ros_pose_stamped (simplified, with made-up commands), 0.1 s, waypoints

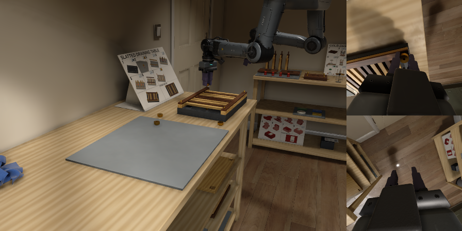R 408 -378 144, 29 -20 -94, -10 -98 18, 40. L 439 94 84, 0 0 -100, -28 -96 0, 25. Base. Camera -403 1560 469, 56 -76 -32, -80 -59 0
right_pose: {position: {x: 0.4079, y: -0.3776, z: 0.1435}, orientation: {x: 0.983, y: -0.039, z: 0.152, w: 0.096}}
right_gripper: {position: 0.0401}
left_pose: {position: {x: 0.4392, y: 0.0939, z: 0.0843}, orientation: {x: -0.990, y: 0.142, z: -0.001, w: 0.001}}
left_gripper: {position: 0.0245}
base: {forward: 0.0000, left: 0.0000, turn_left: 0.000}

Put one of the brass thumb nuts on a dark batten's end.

right_pose: {position: {x: 0.4076, y: -0.3772, z: 0.1432}, orientation: {x: 0.983, y: -0.038, z: 0.152, w: 0.096}}
left_pose: {position: {x: 0.4393, y: 0.0942, z: 0.0800}, orientation: {x: -0.990, y: 0.140, z: -0.001, w: 0.000}}
left_gripper: {position: 0.0000}
base: {forward: -0.0002, left: 0.0006, turn_left: -0.001}
